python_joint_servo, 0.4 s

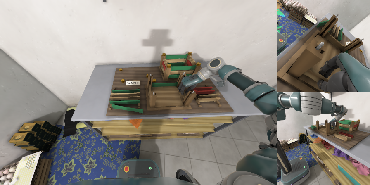R joints 72 66 -76 78 120 -79 -83, 518 -334 870, 1 2 -100, 0 100 2, 3, tips 15 37 124, 24 56 125, 6 56 125, -10 43 56, -22 42 51. Torso joints 641. Base. Camera 130 -30 1359, 63 0 -77, -2 -100 -2
arm.servo_j([1.254, 1.146, -1.330, 1.364, 2.097, -1.372, -1.456])
arm.gripper.move(0.003)
arm.move_thumb(0.015, 0.037, 0.124)
arm.move_index(0.024, 0.056, 0.125)
arm.move_middle(0.006, 0.056, 0.125)
arm.move_ring(-0.010, 0.043, 0.056)
arm.move_little(-0.022, 0.042, 0.051)
torso.move(0.641)
base.move(0.000, 0.000, 0.000)

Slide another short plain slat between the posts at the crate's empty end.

arm.servo_j([1.239, 1.144, -1.340, 1.358, 2.099, -1.352, -1.473])
arm.gripper.move(0.000)
arm.move_thumb(0.017, 0.050, 0.120)
arm.move_index(0.023, 0.050, 0.123)
arm.move_middle(0.006, 0.048, 0.121)
arm.move_ring(-0.011, 0.042, 0.056)
arm.move_little(-0.021, 0.041, 0.051)
